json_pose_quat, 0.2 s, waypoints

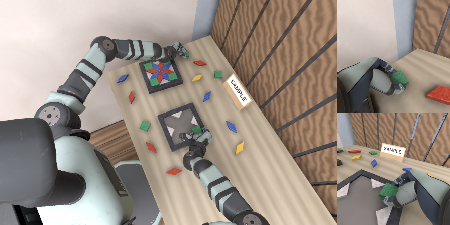R 490 11 36, 14 63 -76, 98 -21 0, 23, tips 13 14 105, 12 61 105, 5 38 53, -8 36 46. L 698 400 16, 59 -28 -76, -44 -90 0, 23, tips 13 -14 104, 13 -61 105, 5 -38 53, -9 -36 47. Base. Camera 234 -135 906, 21 31 -93, 83 -56 0
{"right": {"position": [0.490, 0.011, 0.036], "rotation": [0.216, -0.730, -0.590, -0.270], "gripper": 0.023, "thumb": [0.013, 0.014, 0.105], "index": [0.012, 0.061, 0.105], "middle": [0.005, 0.038, 0.053], "ring": [-0.008, 0.036, 0.046]}, "left": {"position": [0.698, 0.400, 0.016], "rotation": [0.077, 0.913, -0.210, 0.340], "gripper": 0.023, "thumb": [0.013, -0.014, 0.104], "index": [0.013, -0.061, 0.105], "middle": [0.005, -0.038, 0.053], "ring": [-0.009, -0.036, 0.047]}, "base": [0.000, 0.000, 0.000]}

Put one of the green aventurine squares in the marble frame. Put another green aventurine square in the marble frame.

{"right": {"gripper": 0.009, "thumb": [0.013, 0.015, 0.105], "index": [0.012, 0.060, 0.105], "middle": [0.005, 0.037, 0.053]}, "left": {"position": [0.698, 0.399, 0.034], "rotation": [0.080, 0.913, -0.213, 0.339], "gripper": 0.008, "thumb": [0.014, -0.026, 0.102], "index": [0.014, -0.050, 0.103], "ring": [-0.009, -0.035, 0.047]}}
